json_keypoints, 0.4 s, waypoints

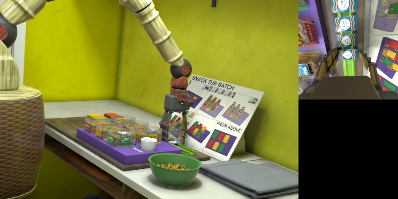R 694 -141 820, 0 0 -100, 100 -2 0, 77. Base. Camera -464 -1613 1314, 56 81 -18, 83 -56 9
{"arm": {"points": [694.0, -141.5, 939.8, 645.5, -140.3, 819.8, 742.6, -142.0, 819.8]}, "base": [0.0, 0.0, 0.000]}

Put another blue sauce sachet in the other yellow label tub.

{"arm": {"points": [693.5, -141.3, 942.0, 656.1, -140.0, 822.0, 731.0, -142.0, 822.0]}}
